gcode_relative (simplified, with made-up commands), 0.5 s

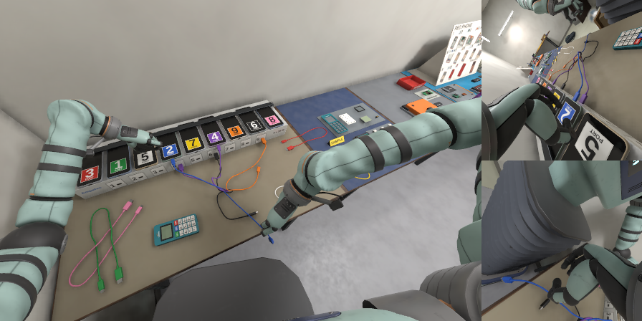R 268 -122 859, 12 9 -99, -58 82 1, 12, tips 14 22 90, 14 57 91, 5 36 62. L 546 217 876, 14 -9 -99, 1 100 -9, 14, tips 14 -21 90, 14 -58 91, 5 -36 62. Base. Head -9 46. Camera 152 -12 1330, 57 -10 -82, -15 -99 2

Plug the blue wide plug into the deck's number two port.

T1 G91 G1 X-7.4 Y-12.5 Z-42.2 A-0.9 B1.1 C1.2 S12.4
T2 G91 G1 X-0.1 Y-0.4 Z0.2 A0.0 B0.0 C0.0 S13.7
